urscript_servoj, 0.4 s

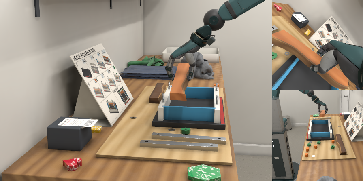R joints 92 11 111 21 -3, 52 -533 182, -4 0 -100, 0 -100 0, 40, tips 14 19 124, 20 74 125, 4 75 125. Torso joints 595. Base. Camera 1457 -408 462, -95 -20 -23, -20 98 -1
servoj([1.6133, 0.1839, 1.9387, 0.3741, -0.0562])
rq_move(148)
set_thumb([0.014, 0.019, 0.124])
set_index([0.020, 0.074, 0.125])
set_middle([0.004, 0.075, 0.125])
set_torso([0.595])
set_base([0.000, 0.000, 0.0000])

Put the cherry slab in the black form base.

servoj([1.6099, 0.1825, 1.9384, 0.3756, -0.0538])
rq_move(188)
set_thumb([0.018, 0.058, 0.110])
set_index([0.020, 0.048, 0.117])
set_middle([0.004, 0.060, 0.120])
set_base([-0.092, 0.000, -0.0003])
